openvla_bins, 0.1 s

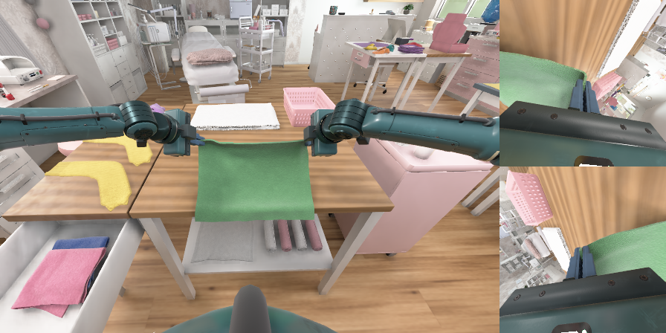R 179 -75 597, -7 8 99, 0 100 -8, 3. L -149 -76 593, 36 8 93, -1 -100 9, 3. Base. Head 0 40. Camera 1280, 0 -77 -64

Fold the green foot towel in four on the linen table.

128 127 137 127 128 128 0 128 127 137 127 128 128 3 128 128 128 128 128
